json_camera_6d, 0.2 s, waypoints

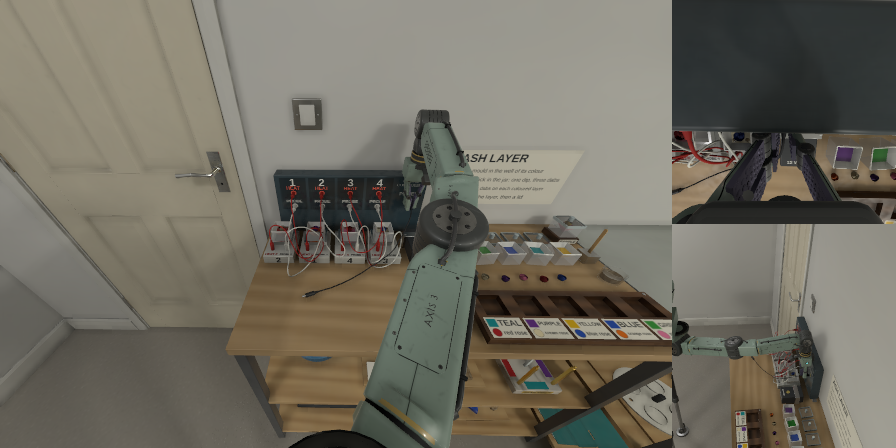R 242 -69 755, 0 76 66, 100 0 0, 11. Base. Camera 1338, 0 -81 -59
{"arm": {"position": [0.242, -0.069, 0.755], "rotation": [-0.003, -0.655, 0.756, 1.000, 0.000, 0.004], "gripper": 0.011}, "base": [0.000, 0.000, 0.000]}

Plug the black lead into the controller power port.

{"arm": {"position": [0.243, -0.073, 0.760], "rotation": [-0.003, -0.656, 0.754, 1.000, -0.001, 0.003], "gripper": 0.000}, "base": [0.000, 0.000, 0.000]}
